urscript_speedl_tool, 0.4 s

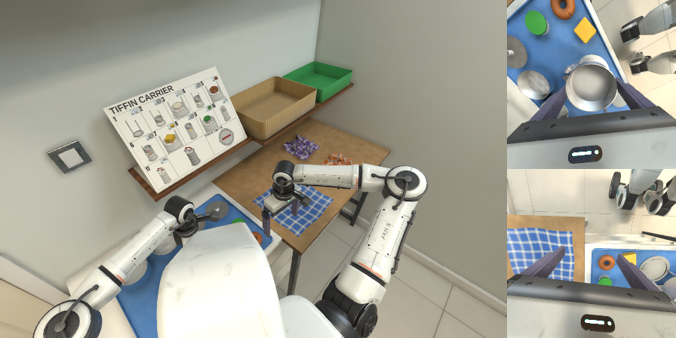R 66 743 491, 0 100 0, -78 0 -62, 128. L -222 749 374, 0 100 0, 38 0 -92, 112. Base. Camera 900, -3 69 73, 100 5 0

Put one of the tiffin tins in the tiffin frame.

speedl(in_tool([0.000, 0.000, 0.000, 0.00, 0.00, 0.00]), a=5) # right
rq_move(0) # right
speedl(in_tool([0.000, 0.000, 0.028, 0.00, 0.00, 0.00]), a=5) # left
rq_move(43) # left
set_base([0.000, 0.000, 0.000])
